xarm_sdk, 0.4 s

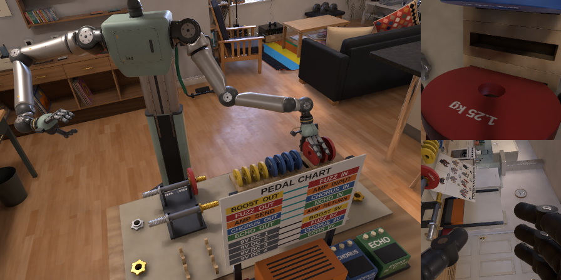R 440 -275 370, 18 98 4, -1 -4 100, 45, tips 0 -32 145, 23 31 146, 0 31 146, -23 31 147. L 358 783 78, 37 13 -92, -87 -30 -39, 126, tips 0 76 144, 23 -102 129, 0 -74 147, -23 -103 129. Base. Camera 1453 372 980, -81 -5 -59, -1 100 -8
right.set_servo_cartesian([440.3, -274.8, 370.1, 87.9, 0.2, 169.3])
right.set_gripper_position(303)
right.move_thumb(0.0, -32.0, 145.1)
right.move_index(23.0, 30.8, 146.1)
right.move_middle(0.0, 30.6, 146.3)
right.move_ring(-23.0, 30.5, 146.5)
left.set_servo_cartesian([358.3, 783.1, 78.3, -156.8, 0.0, -70.9])
left.set_gripper_position(850)
left.move_thumb(0.0, 75.9, 144.5)
left.move_index(23.0, -102.3, 129.4)
left.move_middle(0.0, -73.9, 146.8)
left.move_ring(-23.0, -102.6, 129.0)
base.move(0.0, 0.0, 0.0)

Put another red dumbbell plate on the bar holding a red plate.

right.set_servo_cartesian([440.3, -275.0, 370.1, 88.0, 0.2, 169.4])
right.set_gripper_position(307)
right.move_thumb(0.0, -32.4, 145.2)
right.move_index(23.0, 30.9, 146.0)
right.move_middle(0.0, 30.7, 146.2)
left.set_servo_cartesian([358.9, 783.4, 77.4, -156.8, 0.1, -71.0])
left.set_gripper_position(782)
left.move_thumb(0.0, 65.9, 145.1)
left.move_index(23.0, -102.9, 129.5)
left.move_middle(0.0, -65.4, 146.4)
left.move_ring(-23.0, -103.0, 129.5)
